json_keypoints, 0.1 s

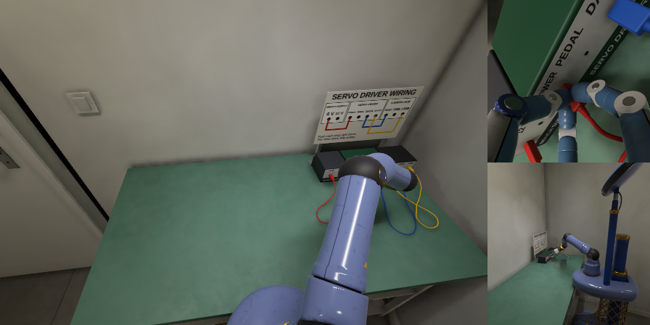R 627 -428 61, 75 1 -66, -66 0 -75, 4, tips 0 -5 143, 11 5 145, -11 5 145. Base. Camera 21 140 750, 73 -9 -68, -12 -99 0
{"arm": {"points": [536.3, -429.4, 139.6, 634.7, -428.1, 70.0, 619.0, -428.1, 51.9], "thumb": [0.0, -5.0, 143.5], "index": [11.5, 5.0, 145.0], "middle": [-11.4, 5.1, 144.8]}, "base": [0.0, 0.0, 0.000]}

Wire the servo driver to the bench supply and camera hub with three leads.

{"arm": {"points": [534.0, -429.6, 141.9, 633.1, -427.9, 73.1, 616.9, -427.9, 54.2], "thumb": [0.0, -6.0, 143.5], "index": [11.0, 6.5, 144.8], "middle": [-12.4, 6.1, 144.8]}, "base": [0.2, 0.0, 0.001]}
